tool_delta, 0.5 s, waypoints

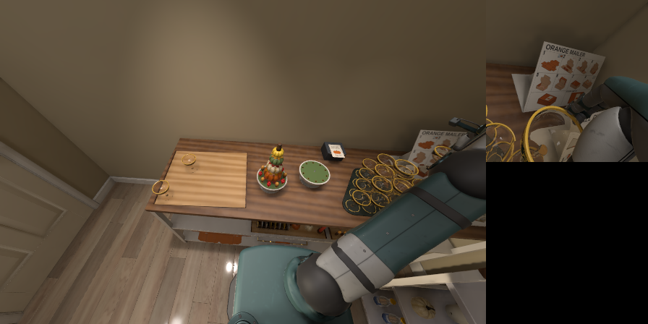R 791 457 419, 0 100 0, 85 0 53, 76, tips 15 4 125, 21 96 127, 4 93 126. Base. Camera 858, 0 77 64, 100 0 0

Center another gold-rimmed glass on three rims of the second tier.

R500500566500500500485t500516500i500495501m501491500 B500500500
